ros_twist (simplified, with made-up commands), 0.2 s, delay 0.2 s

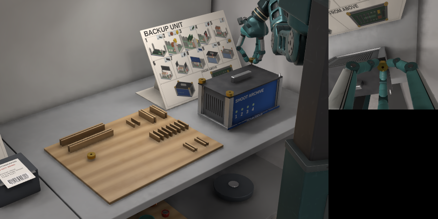R 657 -81 153, -1 -1 -100, -24 -97 1, 20, tips 0 -20 151, 15 9 151, -16 9 151. Base. Camera -926 557 816, 87 -17 -46, -19 -98 -1

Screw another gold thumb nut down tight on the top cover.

twist: {linear: {x: 0.000, y: 0.000, z: 0.000}, angular: {x: 0.00, y: 0.00, z: 0.00}}
gripper: {position: 0.006}
thumb: {thumb_x: 0.000, thumb_y: 0.000, thumb_z: 0.000}
index: {index_x: 0.000, index_y: 0.000, index_z: 0.000}
middle: {middle_x: 0.000, middle_y: 0.005, middle_z: 0.000}
cmd_vel: {linear: {x: 0.000, y: 0.000}, angular: {z: 0.00}}
